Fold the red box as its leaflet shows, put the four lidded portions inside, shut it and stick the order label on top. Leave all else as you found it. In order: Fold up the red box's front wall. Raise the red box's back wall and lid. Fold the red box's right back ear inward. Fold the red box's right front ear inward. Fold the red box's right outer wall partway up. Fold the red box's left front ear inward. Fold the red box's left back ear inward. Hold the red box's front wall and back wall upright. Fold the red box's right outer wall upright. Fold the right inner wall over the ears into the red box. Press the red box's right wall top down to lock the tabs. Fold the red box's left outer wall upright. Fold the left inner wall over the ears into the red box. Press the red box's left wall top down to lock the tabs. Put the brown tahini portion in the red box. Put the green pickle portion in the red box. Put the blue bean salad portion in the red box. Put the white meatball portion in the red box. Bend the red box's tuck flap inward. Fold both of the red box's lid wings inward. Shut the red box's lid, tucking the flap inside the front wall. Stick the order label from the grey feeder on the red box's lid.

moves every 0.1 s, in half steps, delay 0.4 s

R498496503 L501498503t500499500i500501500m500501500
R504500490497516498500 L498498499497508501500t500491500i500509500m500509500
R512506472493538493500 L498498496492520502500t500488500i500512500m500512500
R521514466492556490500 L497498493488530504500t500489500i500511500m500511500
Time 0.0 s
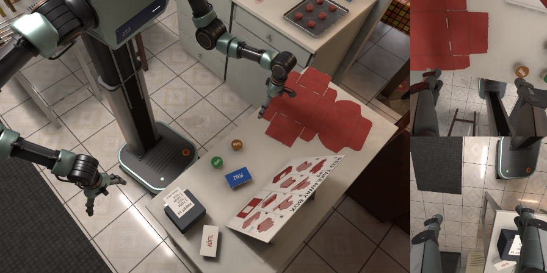C561 R418758325500600500560500580126t500425646i512574647m488574647e357652341 L572758426500600500440500420126t500575645i512426647m488426647e509708474

R529518469492562490500 L497498493486532503500t500492500i500511500m500511500
R540520480496562491500 L497498493487532502500t500493500i500511500m500511500
R550522491499562490500 L497498493487532502500t500494500i500511500m500511500
R564524502504562490500 L498498492486532500500t500494500i500511500m500511500
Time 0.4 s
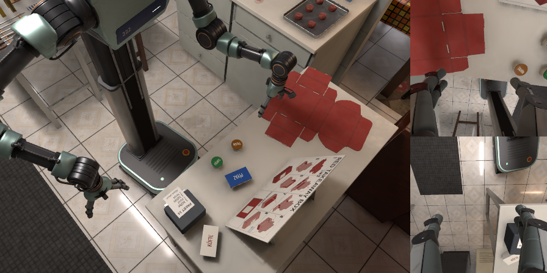C561 R420759321503600497573500568126t500425646i512574647m488574647e355657344 L572758425499600497433497426112t500565646i512436647m488436647e509709475

R579526514508560491500 L498496492486532500500t500494500i500511500m500511500
R593520525512556491500 L498496492486532500500t500493500i500511500m500511500
R603514536515552491500 L498494492486532500500t500492500i500511500m500511500
R606506542516546493500 L496494491485530498500t500491500i500512500m500512500
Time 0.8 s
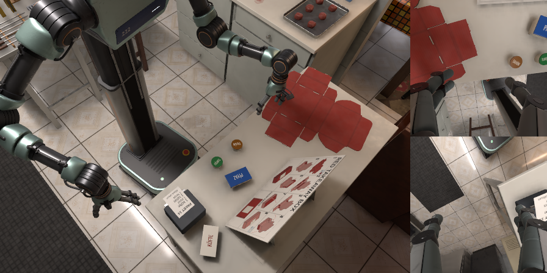C561 R429764317507600494596495529126t500425646i512574647m488574647e356680355 L571758423496599488417490445090t500557646i512449647m488449647e510709477

R608500546518538494500 L495492492485530498500t500491500i500512500m500512500
R607490548518534494500 L495492492485530498500t500491500i500511500m500511500
R603484550517530496500 L497492493485530498500t500490500i500506500m500506500
R603476554518526497500 L495490492484530495500t500489500i500504500m500504500
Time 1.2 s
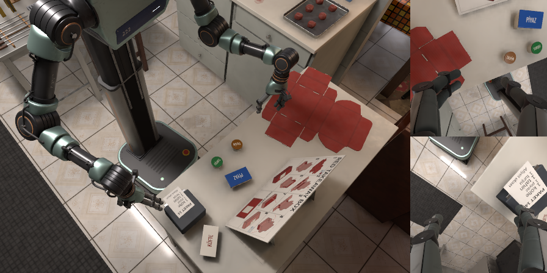C561 R449769322512599500599488489126t500425646i512574647m488574647e374702366 L571757420492598480407485466069t500548646i512462647m488462647e511709479

R602472556517522499500 L495490492484530495500t500488500
R597464556517518499500 L495490492484528495500t500495499i500506499m500506499
R594460556517516499500 L497490493483528494500t500485495i500513496m500513496
R592454557514514500500 L495488492483528494500t500497500i500499500m500499500
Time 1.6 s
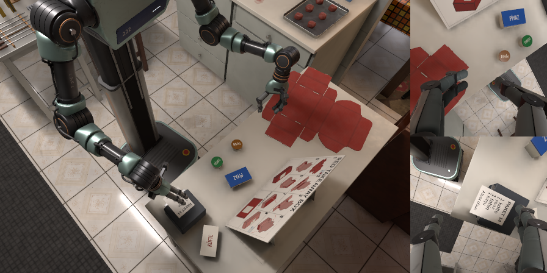C561 R472767332516598510593488464126t500425646i512574647m488574647e396712374 L570756418489595471402485489046t500537646i512473647m488473647e512709481

R590450560513514501500 L495486492484530492500i500496501m500496501
R566460548512510500500 L497490493487522494500t500504502
R530480523
R502494504
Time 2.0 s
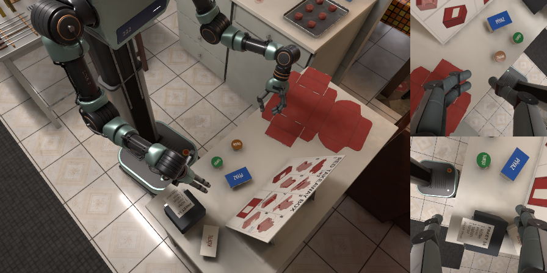C561 R492760344518596519587493451126t500425646i512574647m488574647e416715380 L569754416486592463401489511024t500523644i512482645m488482645e513709483

hold
L496496500
hold
hold
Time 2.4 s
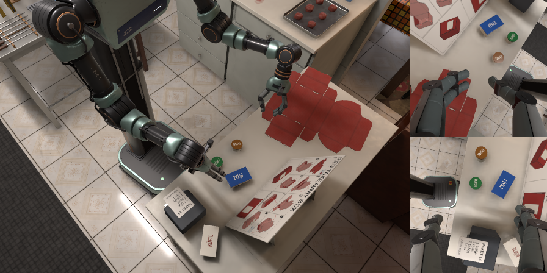C561 R504753352519595524584497446126t500425646i512574647m488574647e429713385 L569753415484590458403494524033t500526646i512476647m488476647e513709484

R496498502 L498496503
R496498502
hold
hold
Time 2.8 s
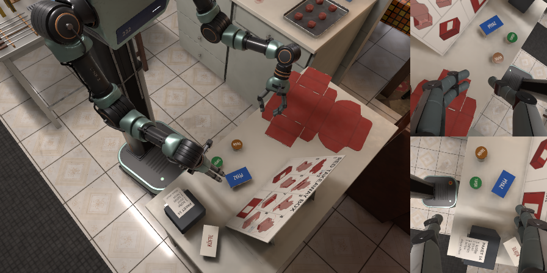C561 R503753351519595524584497446126t500425646i512574647m488574647e429713384 L569753414484590459403494523033t500526646i512476647m488476647e513709484

hold
B500501500
B502505500
B505513501
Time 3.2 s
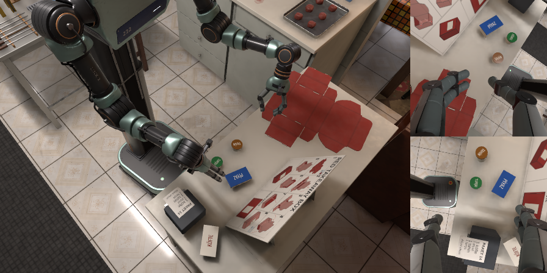C561 R503753352519595524584497446126t500425646i512574647m488574647e429713385 L569752415484590458403494523033t500526646i512476647m488476647e513709484

B508524502
B511534503
B513541503
B516548504
L500498504 B518555505
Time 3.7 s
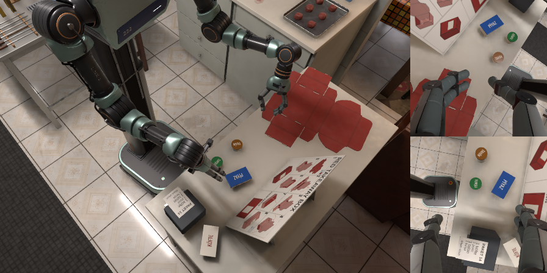C561 R504753352520595525584497446126t500425646i512574647m488574647e431713386 L570752416484590459403494523033t500526646i512476647m488476647e515709486

B520561505
B521565505
B522566505
B523570506
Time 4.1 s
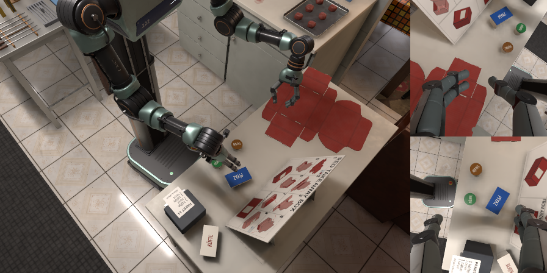C561 R520753363519595525585497447126t500425646i512574647m488574647e446713396 L586752427484590458403493522033t500526646i512476647m488476647e529709496

B523569506
B521566506
B521564505
B520560505
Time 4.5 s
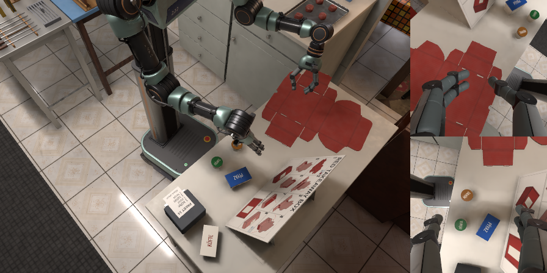C561 R544753380519595525585497448126t500425646i512574647m488574647e469713412 L608752445485590458402494521033t500526646i512476647m488476647e551709514

B518555504
B516548504
B514541503
B511531503
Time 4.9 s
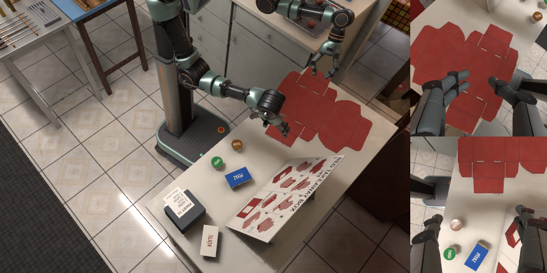C561 R570753400518595525586497449126t500425646i512574647m488574647e494713429 L633752466486589458402493519033t500526646i512476647m488476647e574709533

B507522502
B504513501
hold
hold
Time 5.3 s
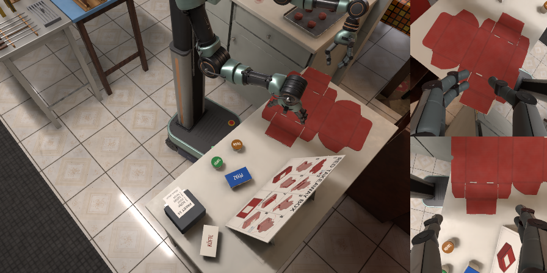C561 R589753414518595525587497450126t500425646i512574647m488574647e513713443 L651752481486589458402493518033t500526646i512476647m488476647e591709547

hold
hold
hold
hold
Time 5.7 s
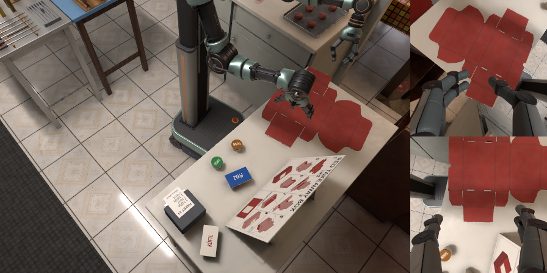C561 R594753418518595525587497451126t500425646i512574647m488574647e518713446 L656752485486589458402493518033t500526646i512476647m488476647e596709551

hold
hold
hold
hold
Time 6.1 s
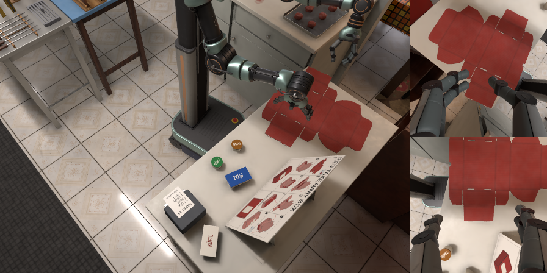C561 R593753417518595525587497451126t500425646i512574647m488574647e518713446 L656752484486590458402494518033t500526646i512476647m488476647e596709551

hold
R499504502e504506498 L499506502e502504497
R499518502e504518498 L499518502e502518497
R499534502e503534499 L497534501e502534497
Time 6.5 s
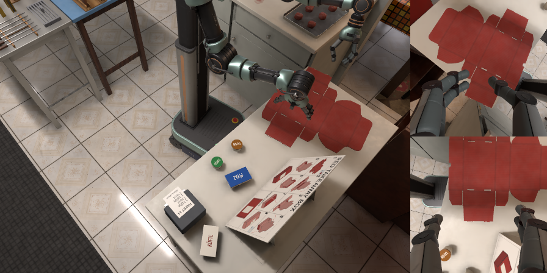C561 R594753418518595525587497451126t500425646i512574647m488574647e518713447 L656752484486590458402494518033t500526646i512476647m488476647e596709551

R497548501e501542498 L497548501e501542498
R497550501e501544498 L497550501e501542498
R497548501e501542498 L497546501e501542498
R499542502e503542499 L497540501e502540497
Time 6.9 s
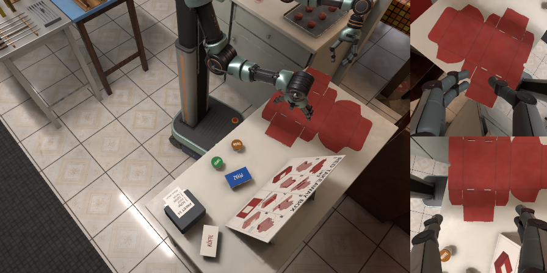C561 R594755418518595525587497451126t500425646i512574647m488574647e518715446 L656754485486590458402494518033t500526646i512476647m488476647e596711551

R497540501e504542498 L499540502e502540497
R497540501e504542498 L499540502e504540498
R498538499e504542498 L500538500e504542498
R500528500e505542496 L498526499e504542498
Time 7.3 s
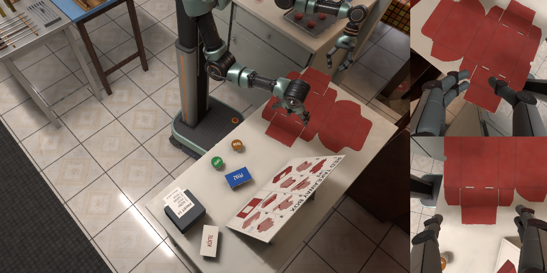C561 R594765418518595525587497451126t500425646i512574647m488574647e518724447 L656764484486590458402493518033t500526646i512476647m488476647e596720551

L497512501
hold
hold
hold
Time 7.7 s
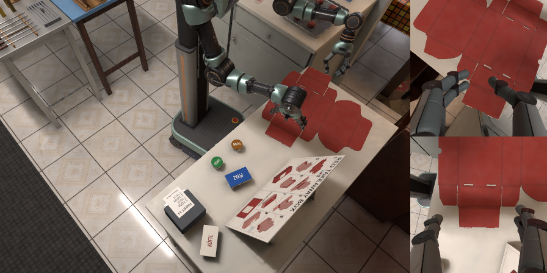C561 R594774418518595525587497451126t500425646i512574647m488574647e518733447 L656773484486590458402493518033t500526646i512476647m488476647e596729551

R496500502
R499506502 L499506502
R504538505 L503536507
R506572509 L505570510
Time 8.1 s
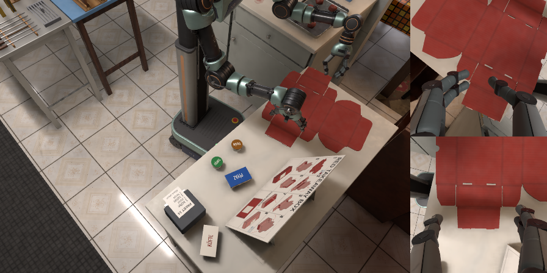C561 R594776418518595525587497451126t500425646i512574647m488574647e518736446 L656775484486590458402494518033t500526646i512476647m488476647e596732551

R507582511500498500500 L505580510
R506568509 L504566509
R502548504 L501546506
R497532501 L498530503
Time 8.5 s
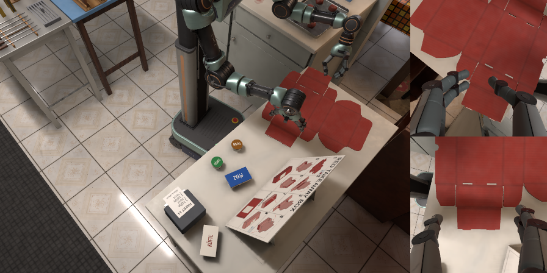C561 R594779418518595525587497451126t500425646i512574647m488574647e518736447 L656778485486590458402493518033t500526646i512476647m488476647e596732551

R497522501 L497522501
R497520501 L497520501
L499512502
R498504499
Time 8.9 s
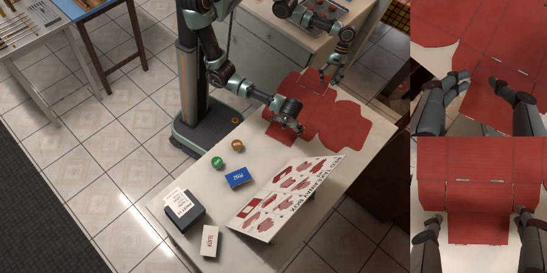C561 R596794420517595526587497452126t500425646i512574647m488574647e519736448 L657792487486589458402493518033t500526646i512476647m488476647e597732551

Lm500498501
R497502501
L496504502m500497501
R496502507 L492504502
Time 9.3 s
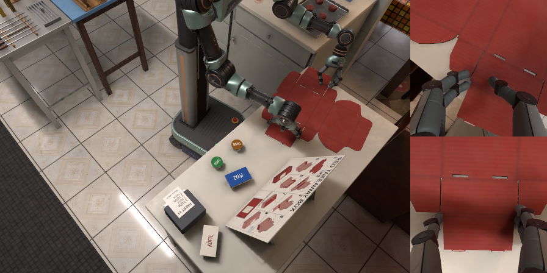C561 R596797419518595526587497452126t500424645i512574647m488574647e519736448 L657796486487590457402494518033t500526646i512476647m488477646e597732551

R495502511t500502501 L488504504m500496501
R491502518 L483504508
R487500520500500500500 L480504513
R489502517 L484504514m500500501
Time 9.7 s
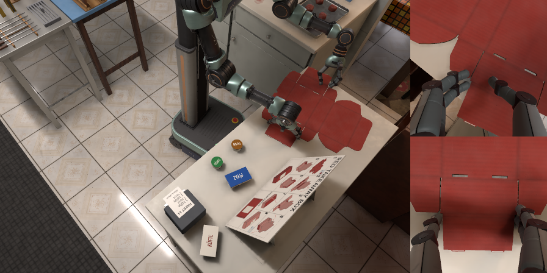C561 R596797419518595526587497451126t500424645i512574647m488574646e519736448 L657796486487590457402494518033t500526646i512476647m488477646e597732551

Rm500499501 Lm500501501
Lm500502501
Rm500498501 Lm500503500
R498498503 L495500504m500503500
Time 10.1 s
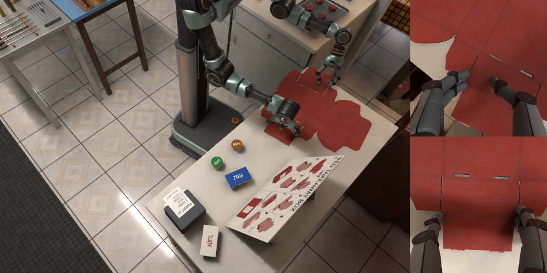C561 R594797422517595526587498452126t500425646i512574647m488575646e518737450 L655796488487590457402495518035t500526646i512476647m488472647e594733552

R498476503 L495476504m500503500
R500454504m500498500 L493448503500500500500m500504500
R513444510501502498500m500499500 L481432507495510490500m500502500
R528452520505502496500t500499500m500501500 L461440518492522479500
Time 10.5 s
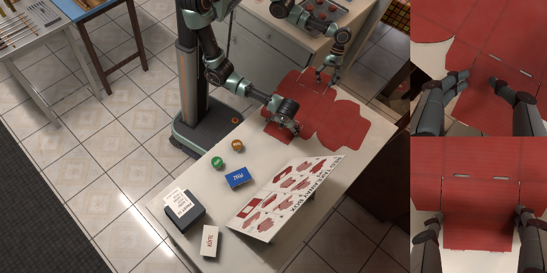C561 R594797422517595526587498452126t500425646i512574647m488575647e518737451 L655795488487590457402495518035t500526646i512476647m488472647e594733553

R550468529509502494500 L442460525485534467500m500499500
R566488538510504492500m500501500 L430476529480542460500
R577500543512506491500 L424486531479546454500
R580506545515506491500 L424488531479546454500
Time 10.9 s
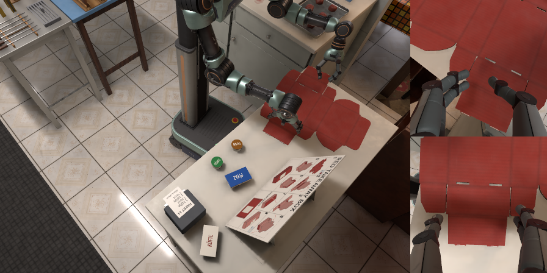C561 R596789424518595526587497451126t500426646i512574647m488573647e518737452 L652786489489589456403499523033t500526646i512476647m488476647e592735555

R584508547519506488500 L422488531479548454500
R580510545520506487500 L423486532479546454500
R572512540516504489500 L426486532479546454500
R560514533511504490500 L424488531481546455500
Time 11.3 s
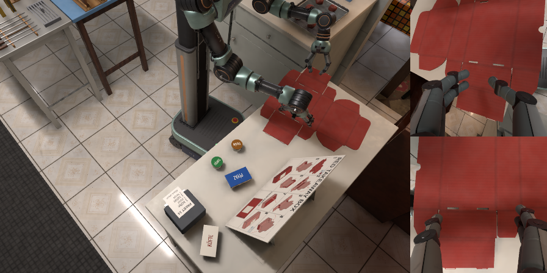C561 R610787432524591533585497448126t500424646i512574647m488574647e526734454 L639781495502585447418531548034t500526646i512476647m488475647e576740569

R542518524 L422492531480548452500
R521522515 L424498528481544455500
R507526507496502500500 L431524521484534464500
R499528502 L440550510490522478500
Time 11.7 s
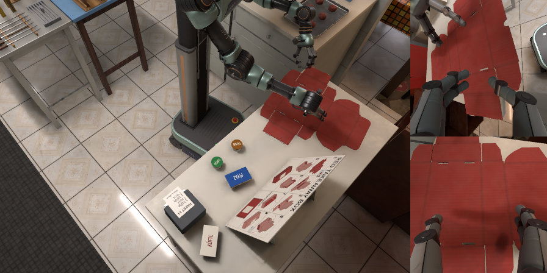C561 R627790441531584544583498445126t500424646i512574647m488574647e537728452 L623778501508574433453562563034t500526646i512476647m488475647e559737588

R498526499496502500500 L452568498495512490500
R498524496 L462570493
R497520498497502501500 L478546493
Rt500503501 L492518497
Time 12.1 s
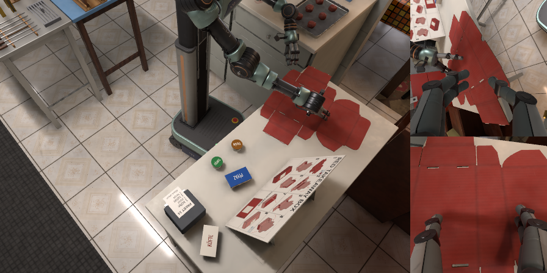C561 R632795444533584543583496444126t500424646i512574647m488574647e542724451 L609780506508564423490577563034t500526646i512476647m488475647e546730602

R493518500t500505501
Rm500500499
Rt500506502
Rt500507503m500499500
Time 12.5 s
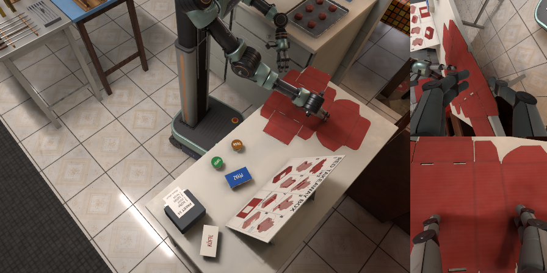C561 R632797444534584542582495443126t500421644i512574647m488574647e544722450 L602792505507562422494579562034t500526646i512476647m488475647e538731596

Rt500508503 L502500497
Rt500509504 L504500498
Rm500498501
Rt500510504
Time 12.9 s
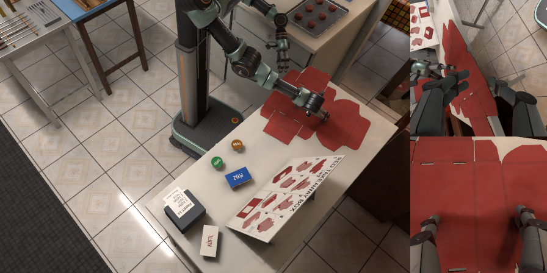C561 R632797444533584542582496443126t500421643i512574647m488575646e544722450 L602792505507562422494578562034t500526646i512476647m488475647e538731596

Rm500497501
Rt500510504
Rt500511504m500496502 L503506492
L507522481
Rt500512504 L509532470
Rt500512505m500495502 L511530467
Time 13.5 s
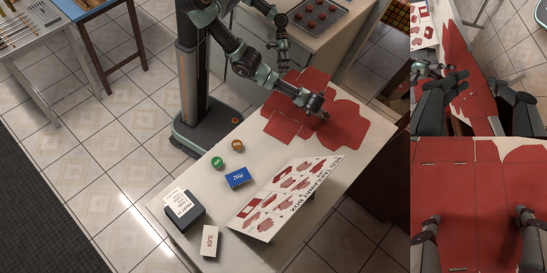C561 R632797444533585542582496443126t500422644i512574647m488576646e544722450 L603792505507562422494578562034t500526646i512476647m488475647e538731596

Rm500494502 L513520464
Rt500513505 L517508461
Rm500494503 L514496462502500501500
Rt500514505m500493503 L507486462505500503500
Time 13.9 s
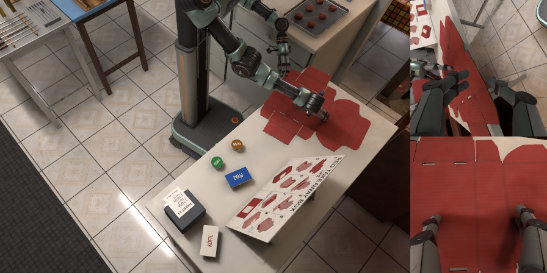C561 R632797444533585542582496443126t500423644i512574647m488576646e544722450 L604797501507562422494578562034t500526646i512476647m488475647e539733591

L501474465510502506500
Rt500515505 L498462468514502511500
Rm500492503 L504456474514496518500
L514458481515488526500t500496499
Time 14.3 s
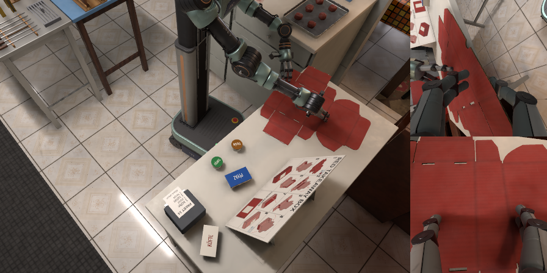C561 R632797444533585542582496443126t500423645i512574647m488576646e544722450 L607798493506563422494578562034t500527646i512476647m488475647e541737582

Rt500516505m500491503 L521466485512482531500t500495499
L522476488508478533500t500494499
L521482489506476532500t500493499
Rt500516505m500490503 L522482490506476532500
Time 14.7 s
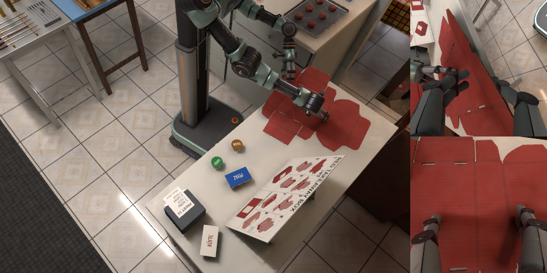C561 R632797444533585542582496443126t500423645i512574647m488576646e544722450 L607791488501570428486571569038t500530646i512476647m488475647e541738574

Rt500517505m500490504 L522484490506476532500t500492498
Rm500489504 L522486490506476532500t500491498
L524488489506476532500t500490498
Rm500489504 L526490488504476531500t500490498
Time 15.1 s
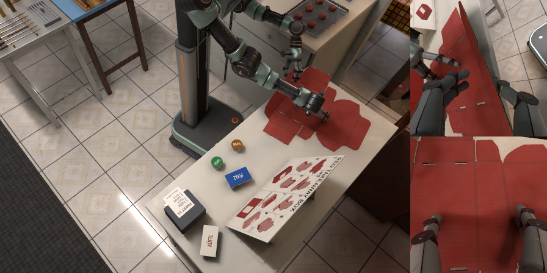C561 R632797444533585542582497443126t500424645i512574647m488576646e544722450 L611788486495573432460561569038t500530646i512476647m488475647e547740570

L526492488506474532500t500490497
Rt500513504m500489504 L527494486506476532500t500490497
L533498481509480531500
Rt500512504 L542504474513486529500
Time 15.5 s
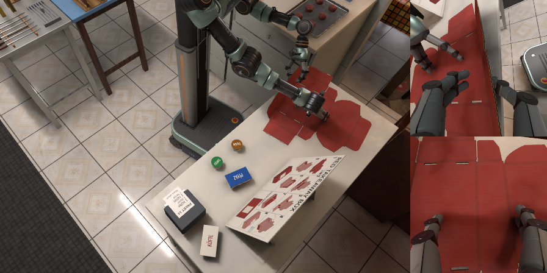C561 R632797444533585542582497443126t500426646i512574647m488575646e544722450 L615786485490575434437546562036t500529646i512476647m488475647e554741568

L547510470516492527500
Rt500511504 L547520470517494525500
Rt500510503m500489503 L535520477515496521500
L522512488
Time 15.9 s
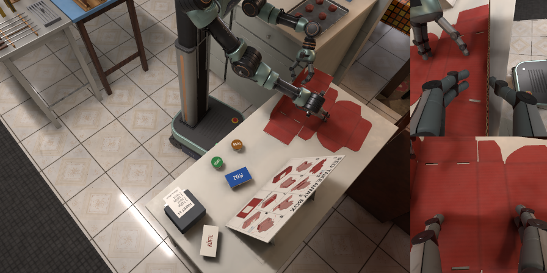C561 R632796444533585542582497443126t500427646i512574647m488574647e544722450 L620786482483575437420527554033t500525645i512476647m488475647e563741565

Rt500510503m500490503 Lt500494499
Rt500510503 Lt500495499
Rm500491503
Rt500509503 L495498504496500495500
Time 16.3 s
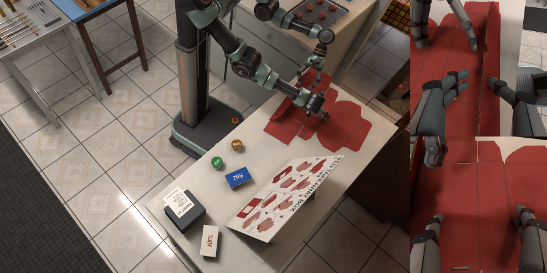C561 R632796444533584542582496442126t500427646i512574647m488573647e544722450 L627789478471578444415507553032t500524645i512476647m488475647e577739554

L478494512488504485500t500496499
L460494515483502485500
Rt500509503m500492503 L450504509487498499500
R490510501498498499500t500510501i500493500m500490501 L446514499489494510500i500502499m500502499
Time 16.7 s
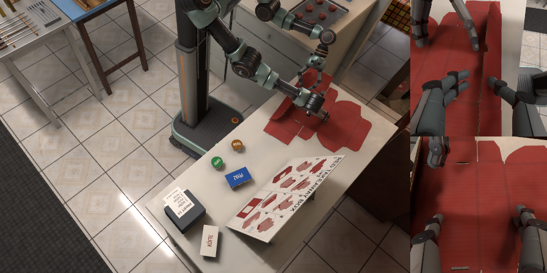C561 R632796444533584542582496442126t500426646i512574647m488573647e544722450 L628789477472578444415507552032t500524645i512476647m488475647e579739553

R489490495t500512500i500488500m500488500 L450518493492492514500t500497500i500505499m500505499
R489468491501500498500i500489499 L459522494493492512500t500496500i500505499m500506499
R490450489504506498500t500508499i500490499m500489499 L475526499t500495499i500505499m500506499
R490446486509514496500t500506499i500489499m500490499 L489524503t500495499i500505499m500506499
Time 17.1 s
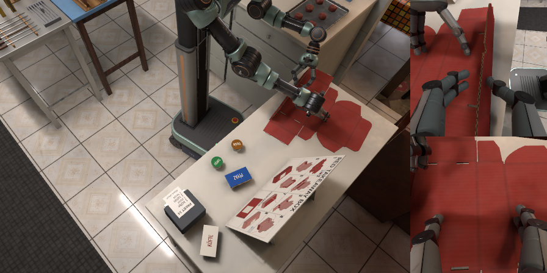C561 R632796444533584542582496442126t500427646i512573647m488573647e544722450 L620789480475574437416516551029t500521644i512476647m488475647e569741560

R489456484514528497500t500505499i500488500m500489499 Lt500494498i500505499m500505499
R493464481520538498500t500506499i500487500m500488500 L499504502t500494498i500505499m500505499
R494474480525542497500t500507500i500494500m500494500 Lt500494498i500505499m500505499
R495478478526542495500t500508500i500494500m500494500 Lt500494499i500505499m500505499
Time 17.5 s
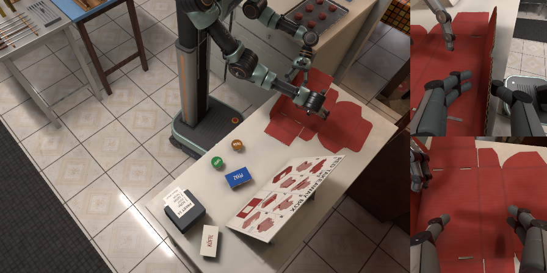C561 R631790442535584543580497440101t500440646i512559646m488558647e541725452 L613794478473570433413512547019t500517644i512481645m488481646e563742561

R494480480525544497500t500508500m500496500 Lt500495499i500505499m500505499
R496480481525544497500t500502500i500495500m500495500 L497500501t500494499i500505499m500505499
R496480481526544495500t500517499i500483499m500483499 Lt500494498i500505499m500507498
R496480481526544495500t500503500i500499500m500499500 Lt500493497i500505499m500508497
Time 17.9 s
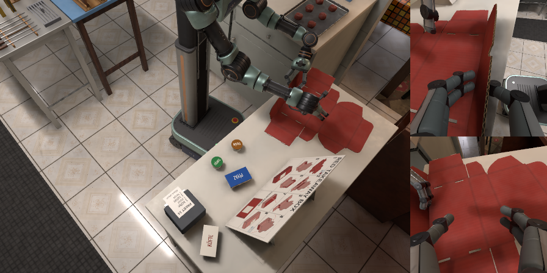C561 R630783438548576543561506421082t500448645i512546646m488547646e534730452 L613795478473569433413512547007t500511642i512487644m488487645e563741561

R496480481526544495500i500501500m500501500 Lt500492497i500505499m500510497
R497480482526544495500i500508501m500508501 Lt500491496i500505498m500511496
R496480481525544497500t500498500 Lt500491496i500505498m500512496
R496480481525544497500 Lt500490495i500506498m500513495
